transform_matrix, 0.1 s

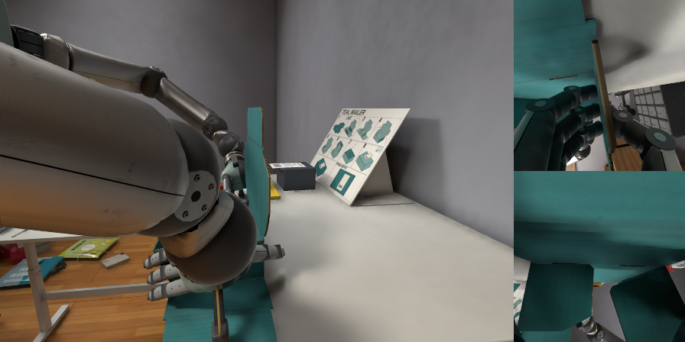R 522 -102 25, -2 80 -60, -99 -9 -9, 126, tips 0 -99 128, 23 97 132, 0 97 132, -23 100 130. L 588 101 47, 11 -87 -49, 97 0 22, 0, tips 0 11 143, 23 -10 145, 0 -5 146, -23 0 143. Base. Camera 538 -509 269, 12 97 -22, 99 -12 -1
right matrix: 0.126 -0.992 -0.017 0.522 -0.596 -0.089 0.798 -0.102 -0.793 -0.090 -0.602 0.025; gripper: 0.126; thumb: 0.000 -0.099 0.128; index: 0.023 0.097 0.132; middle: 0.000 0.097 0.132; ring: -0.023 0.100 0.130
left matrix: 0.194 0.974 0.113 0.588 0.501 0.000 -0.866 0.101 -0.844 0.225 -0.488 0.047; gripper: 0.000; thumb: 0.000 0.011 0.143; index: 0.023 -0.010 0.145; middle: 0.000 -0.005 0.146; ring: -0.023 0.000 0.143
base: 0.000 0.000 0.000

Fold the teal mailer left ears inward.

right matrix: 0.112 -0.994 -0.015 0.525 -0.598 -0.080 0.797 -0.099 -0.793 -0.081 -0.603 0.028; thumb: 0.000 -0.094 0.133; index: 0.023 0.092 0.135; middle: 0.000 0.092 0.135; ring: -0.023 0.102 0.130
left matrix: 0.195 0.974 0.113 0.587 0.500 0.001 -0.866 0.101 -0.844 0.226 -0.487 0.046; thumb: 0.000 -0.011 0.131; index: 0.023 0.001 0.140; middle: 0.000 0.011 0.137; ring: -0.023 0.010 0.137
base: 0.000 0.000 0.001
